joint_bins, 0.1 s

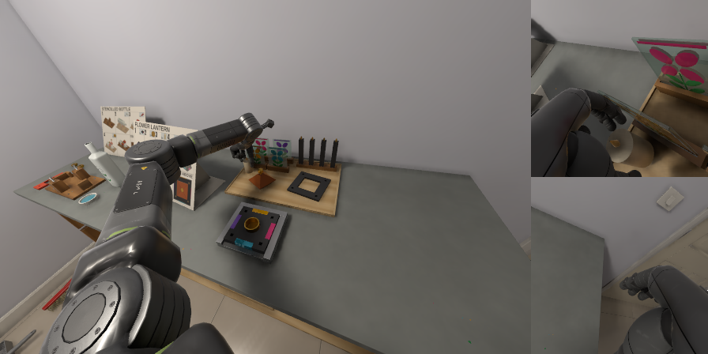R joints 131 34 -62 103 91 -115 68, 417 -128 402, 0 0 -100, 100 0 0, 96, tips 15 -12 123, 21 106 124, 4 106 125, -13 107 122, -28 104 102. L joints 107 68 -103 74 57 -84 90, 531 618 63, 0 0 -100, -15 -99 0, 57, tips 15 -11 124, 24 -83 126, 6 -83 126, -10 -40 66, -22 -39 59. Torso joints 178. Base. Head 44 31. Camera 144 64 491, 51 59 -62, 69 -72 -12

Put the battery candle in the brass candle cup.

128 128 128 128 128 128 128 255 128 128 128 128 128 128 128 128 128 128 128 128 128 128 128 128 128 128 128 128 128 128 97 128 125 128 128 131 128 128 131 128 128 128 128 128 128 128 128 128 128 128 128 128
